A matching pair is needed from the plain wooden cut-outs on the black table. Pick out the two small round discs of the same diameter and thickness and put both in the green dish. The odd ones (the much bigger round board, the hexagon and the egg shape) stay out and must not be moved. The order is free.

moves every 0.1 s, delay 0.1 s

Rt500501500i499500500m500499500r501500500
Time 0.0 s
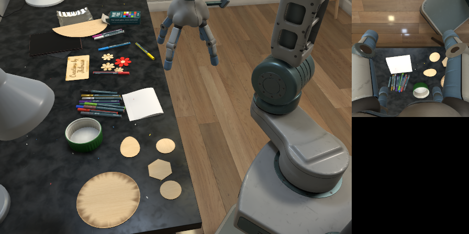C545 R510625445500600500444500417160t500407658i593500658m500593658r407500658e565546400

R498504495t500512500i488500500m500488500r512500500
R495510488
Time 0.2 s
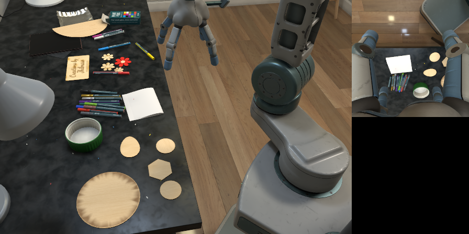C545 R510625445500600500444500417160t500407658i593500658m500593658r407500658e565546400

R491518478t500511500i489500500m500489500r511500500
R488525470t500510499i490500499m500490499r510500499
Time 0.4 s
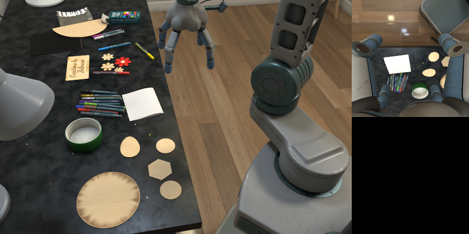C545 R509628441500600500444500417146t500418658i583500658m500583658r417500658e564546399

R487531465t500511500i489500500m500490500r511500500
R486533464t500511500i489500500m500489500r511500500
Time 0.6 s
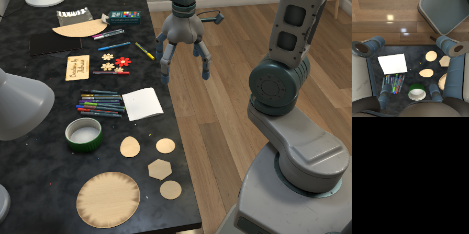C545 R506634434500600500444500417136t500423658i578500658m500578658r422500658e564546398

R487534466t500512500i489500500m500489500r511500500
R487536467t500511500i489500500m500489500r511500500
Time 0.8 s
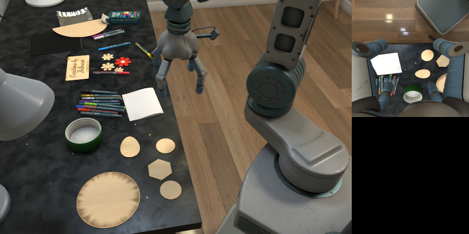C545 R503642427500600500444500417123t500430658i571500658m500572658r429500658e562546397

R487538469t500511500i489500500m500489500r511500500
R488539471t500512500i489500500m500489500r511500500
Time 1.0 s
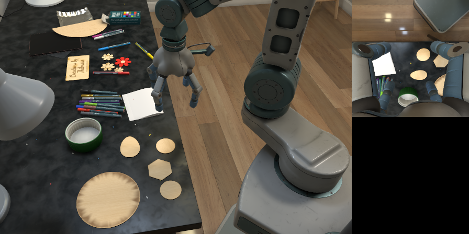C545 R500650420500600500444500417109t500437658i565500658m500565658r435500658e558546396

R490541474t500512500i489500500m500489500r511500500
R492543477t500512500i489500500m500489500r512500500
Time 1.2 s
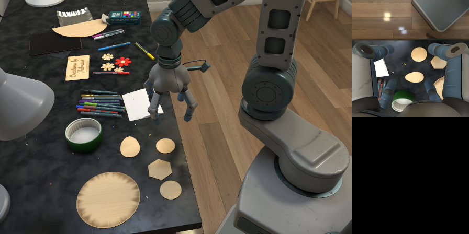C545 R498658414500600500444500417096t500444658i559500658m500559658r441500658e551546396

R493542482t500505500i488500500m500488500r512500500e462508507
R495539488t500505500i495500500m500494500r505500500e466512510
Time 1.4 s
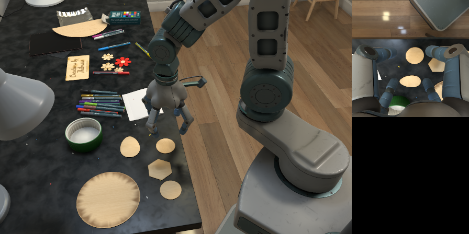C545 R496668409501600500444500417082t500452658i553500658m500553658r448500658e543547396

R498532494t500503500i494500500m500494500r506500500e474512510
R499523497t500504499i495500499m500495499r505500499e483511508
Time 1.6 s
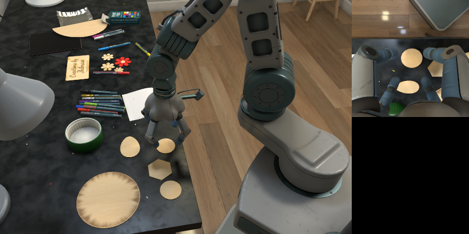C545 R495676407501600500444500417076t500453658i548500658m500548658r452500658e535549398

R500513499t500510497i484500496m500485496r516500496
Rt500501500i498500500m500498500r502500500
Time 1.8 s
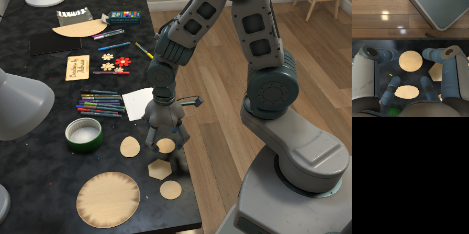C545 R495680406500600500444500417071t500456657i545500658m500545658r455500658e531552400

R500500500
hold
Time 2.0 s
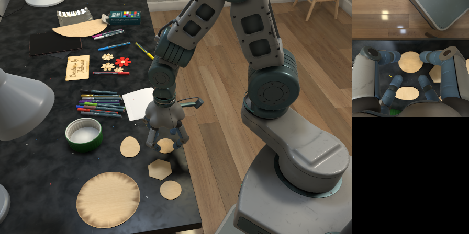C545 R495681406500600500444500417062t500459657i540500656m500540656r461500656e530552400

Rt500500501i500500501m500500501r500500501
R500504500t500505500i495500500m500495500r505500500
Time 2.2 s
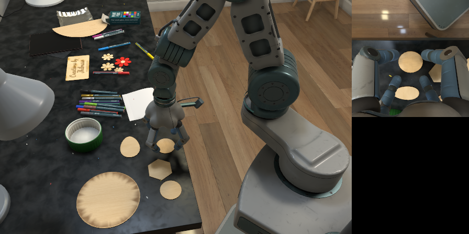C545 R495681406500600500444500417068t500456658i544500658m500544658r457500658e530552400

R500509499
R500511499t500506500i494500500m500494500r506500500
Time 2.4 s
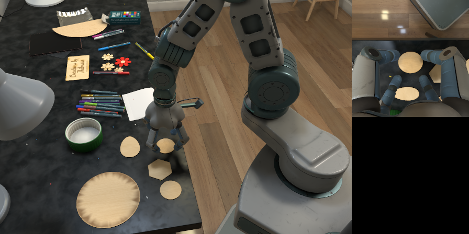C545 R495682406500600500444500417063t500459658i541500658m500541658r459500658e530553400

R500509500t500505500i494500500m500494500r506500500
R500506500t500505500i494500500m500494500r505500500
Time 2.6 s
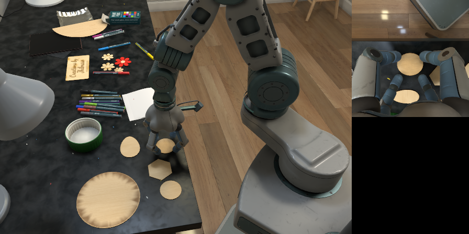C545 R495684406500600500444500417057t500462658i538500658m500538658r463500658e527554401

Rt500506500i494500500m500494500r506500500
Rt500505500i494500500m500494500r506500500
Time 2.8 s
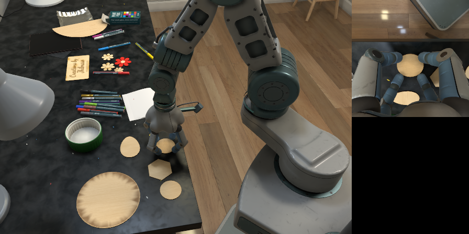C545 R495685406500600500444500417050t500465658i535500658m500535658r465500658e526555401

Rt500506500i494500500m500494500r506500500
Rt500506500i494500500m500494500r506500500
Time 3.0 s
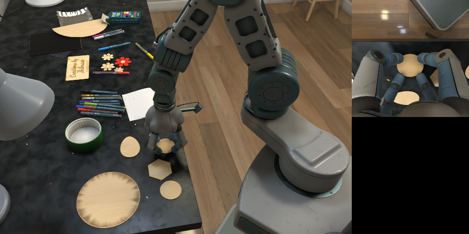C545 R495685406500600500444500417045t500468658i532500658m500532658r468500658e526555401

Rt500506500i494500500m500494500r506500500
Rt500501500i494500500m500494500r506500500
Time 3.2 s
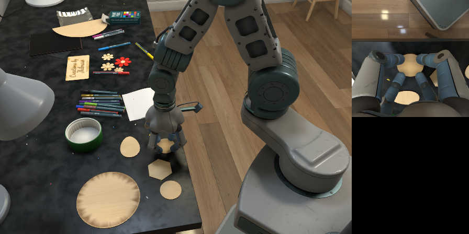C545 R495685406500600500444500417039t500471658i529500658m500529658r471500658e526554401

Rt500504498i494500498m500494498r506500498
Rt500510495i485500493m500485493r515500493
Rt500516493i477500489m500477489r523500489
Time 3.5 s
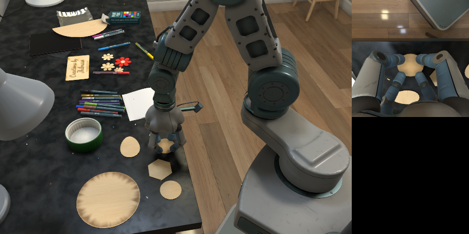C545 R495684406500600500444500417039t500471658i529500659m500529659r471500659e526554401

Rt500517493i475500488m500475488r525500488
Rm500475488r525500488
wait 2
R500499500
R500493500
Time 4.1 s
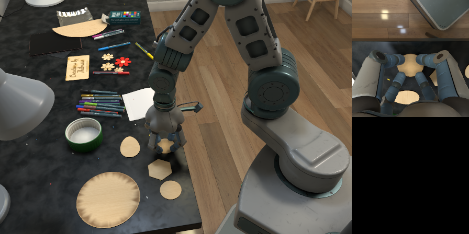C545 R495684406500600500444500417039t500471658i529500658m500529658r471500658e526554401

R496484500
R492475501
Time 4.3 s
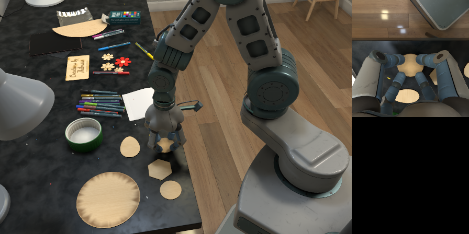C545 R495682406500600500444500417039t500471658i529500658m500529658r471500658e527554401

R486473501
R481477501
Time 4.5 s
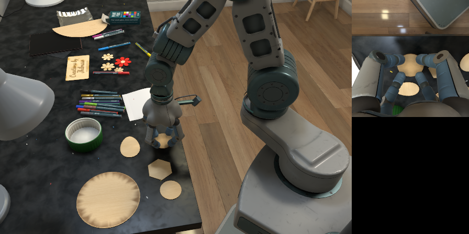C545 R493677406500600500444500417039t500471658i529500658m500529658r471500658e531552400

R484485501
hold
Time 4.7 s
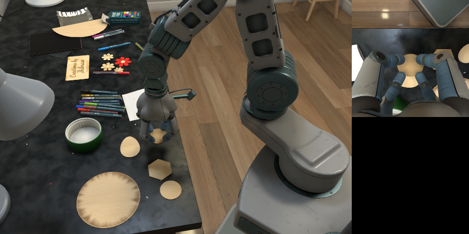C545 R489672406500600500444500417039t500471658i529500658m500529658r471500658e533551399

R499498501
hold
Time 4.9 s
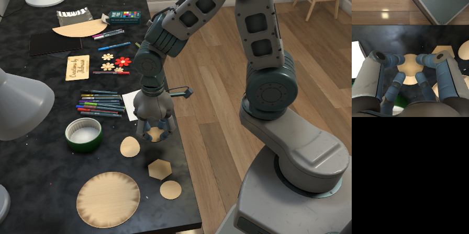C545 R488671407500600500444500417039t500471658i529500658m500529658r471500658e533551399

R500500500
R494499500
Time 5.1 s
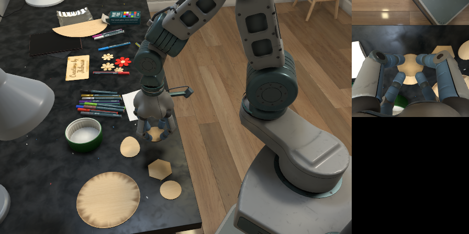C545 R488671407500600500444500417039t500471658i529500658m500529658r471500658e533550399

R485496501
R472493503
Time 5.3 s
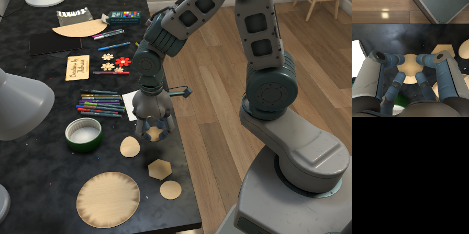C545 R486671407500600500444500417039t500471658i529500658m500529658r471500658e533551399

R462491504
R454492504
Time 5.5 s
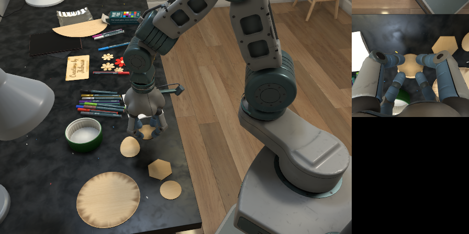C545 R479669407500600500444500417039t500471658i529500658m500529658r471500658e530552399

R451494504
R450497504
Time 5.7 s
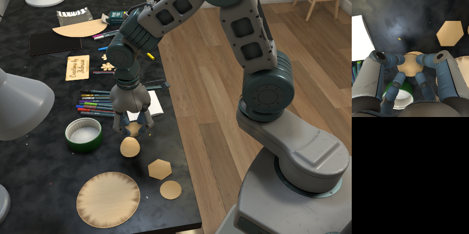C545 R469667408500600500444500417039t500471658i529500658m500529658r471500658e524554398

R451498504
R451500504
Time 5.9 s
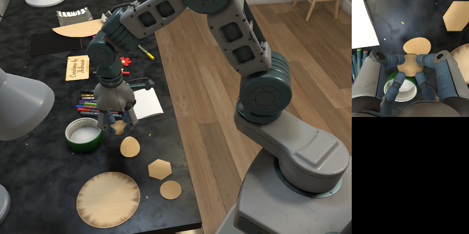C545 R459667409501600500444500417039t500471658i529500658m500529658r471500658e517557398

R451502504
R454505504
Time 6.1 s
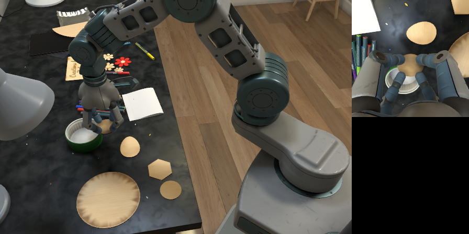C545 R448667410501600500444500417039t500471658i529500658m500529658r471500658e509562398

R460507504
R469507503
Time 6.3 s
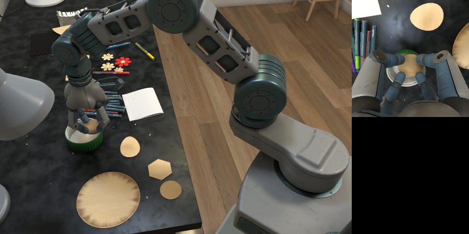C545 R439668410501600500444500417039t500471658i529500658m500529658r471500658e502568398

R478506502
R488503501
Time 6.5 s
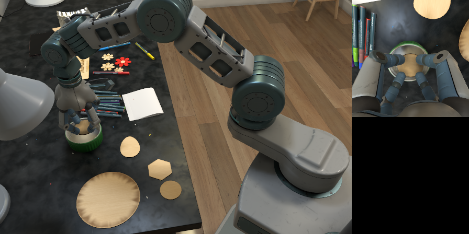C545 R433670411501600500444500417039t500471658i529500658m500529658r471500658e497573397

R495501501
hold
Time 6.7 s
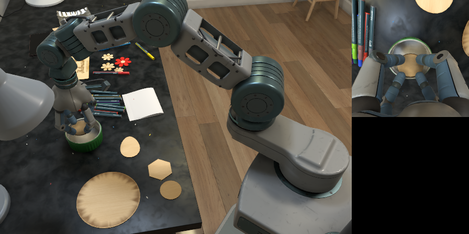C545 R431670411501600500444500417039t500471658i529500658m500529658r471500658e495575397

hold
R500501500
R502506500
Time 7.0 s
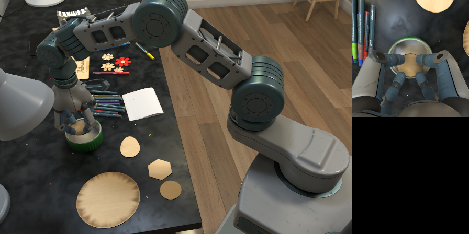C545 R431670411500600500444500417039t500471658i529500658m500529658r471500658e495575397

R504511501
R503514501
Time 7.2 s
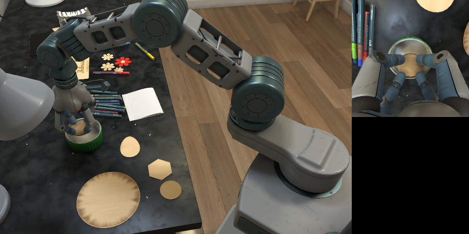C545 R431671411500600500444500417039t500471658i529500658m500529658r471500658e495575397

R502514500
R501511500
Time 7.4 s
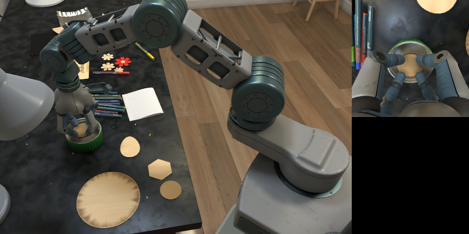C545 R432674411500600500444500417039t500471658i529500658m500529658r471500658e494576398

R501507500
hold
